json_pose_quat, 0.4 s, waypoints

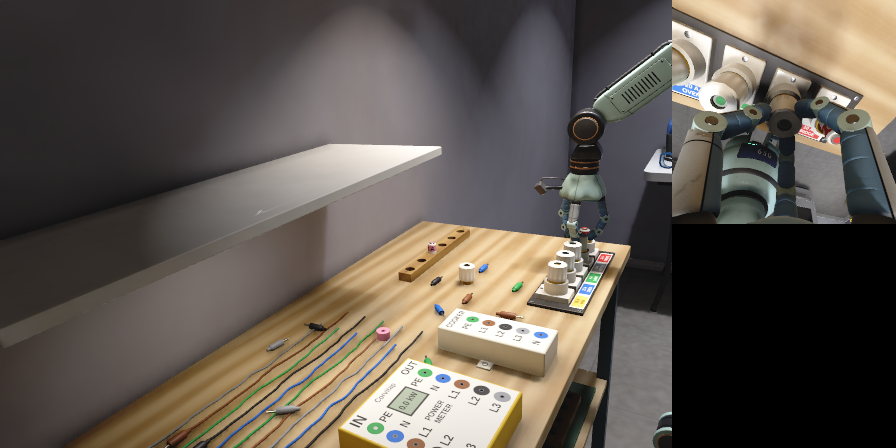R 346 36 82, 1 1 -100, -11 -99 -1, 30, tips 0 -23 146, 22 8 146, -18 15 146. Base. Camera 100 1254 514, 59 -75 -30, -80 -59 -9
{"arm": {"position": [0.346, 0.036, 0.082], "rotation": [0.003, -0.998, 0.055, -0.005], "gripper": 0.030, "thumb": [0.000, -0.023, 0.146], "index": [0.022, 0.008, 0.146], "middle": [-0.018, 0.015, 0.146]}, "base": [0.000, 0.000, 0.000]}

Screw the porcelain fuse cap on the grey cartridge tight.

{"arm": {"position": [0.347, 0.036, 0.082], "rotation": [0.003, -0.989, 0.145, -0.003], "gripper": 0.016, "thumb": [0.000, -0.005, 0.137], "index": [-0.004, 0.002, 0.133], "middle": [0.001, -0.004, 0.133]}}
